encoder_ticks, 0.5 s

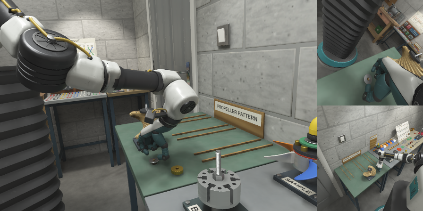R joints -1 48 74 86 -86 -105, 289 -457 18, 0 0 -100, 4 100 0, 25, tips 16 19 106, 17 74 107, 6 44 74, -10 40 66, -21 39 59. Torso joints 460. Base. Camera -148 -867 322, 74 63 -22, 64 -77 -7
2035,2598,2891,3028,1064,855,25,16,19,106,17,74,107,6,44,74,-10,40,66,-21,39,59,460,0,0,2048

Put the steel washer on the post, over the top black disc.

2062,2569,2846,2996,1057,828,25,16,19,106,16,73,107,6,43,74,-10,40,66,-21,39,59,460,0,0,2048
